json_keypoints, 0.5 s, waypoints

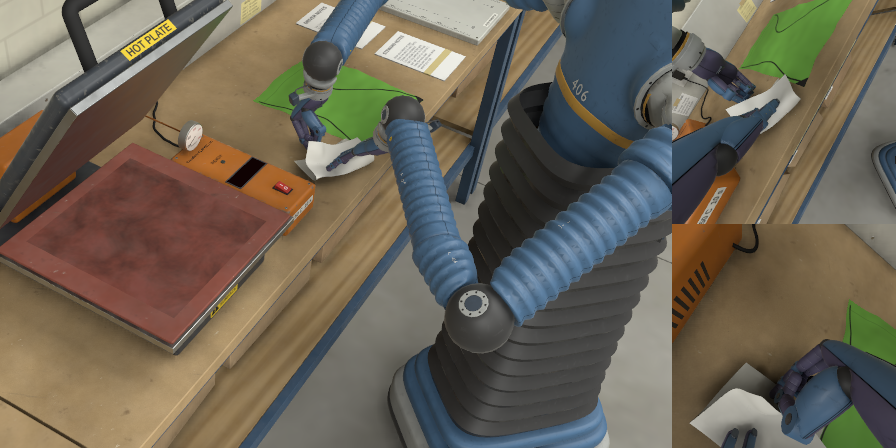R 533 -288 873, -22 50 -84, 34 -77 -54, 0, tips 22 47 90, 15 42 142, 7 34 80, -9 31 71. L 439 -125 893, -11 23 -97, -42 87 25, 31, tips 62 -120 84, 27 -161 111, 4 -172 117, -18 -163 112. Camera 1073 1242 2157, -27 -68 -68, -95 28 11
{"right": {"points": [558.7, -347.7, 973.9, 529.4, -280.1, 878.6, 536.2, -295.4, 867.7], "thumb": [22.1, 47.0, 90.2], "index": [15.4, 42.0, 142.2], "middle": [6.6, 34.5, 80.3], "ring": [-8.6, 31.1, 70.6]}, "left": {"points": [451.7, -152.3, 1009.3, 428.0, -102.7, 899.5, 449.3, -147.1, 886.7], "thumb": [61.6, -120.5, 83.8], "index": [27.0, -160.6, 110.8], "middle": [3.8, -172.1, 117.1], "ring": [-18.3, -162.9, 112.4]}}

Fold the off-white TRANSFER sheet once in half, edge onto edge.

{"right": {"points": [558.5, -347.9, 973.0, 529.2, -280.4, 877.7, 536.0, -295.7, 866.9], "thumb": [22.3, 47.6, 90.7], "index": [14.5, 46.0, 143.8], "middle": [6.6, 34.5, 80.2], "ring": [-8.6, 31.1, 70.5]}, "left": {"points": [451.5, -150.6, 1012.8, 427.7, -101.1, 903.2, 449.0, -145.4, 890.3], "thumb": [61.7, -120.5, 83.8], "index": [26.9, -160.9, 110.6], "middle": [4.7, -171.6, 117.9], "ring": [-18.3, -162.0, 112.3]}}
